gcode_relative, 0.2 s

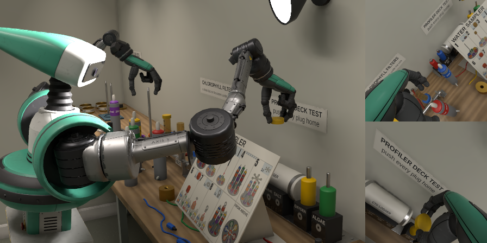R 623 -128 321, 0 -1 -100, 100 1 0, 31, tips 16 23 124, 24 68 125, 6 70 125, -10 43 56, -22 41 51. L 395 356 354, 1 0 -100, -94 34 -1, 62, tips 16 -8 124, 24 -86 126, 6 -86 126, -10 -40 66, -21 -39 60. Base. Camera -124 -1181 623, 38 89 -23, 91 -40 -4

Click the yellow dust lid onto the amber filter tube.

T1 G91 G1 X0.1 Y0.0 Z-0.3 A0.0 B0.0 C0.0 S16.2
M100 (base) 0.0 5.1 0.0
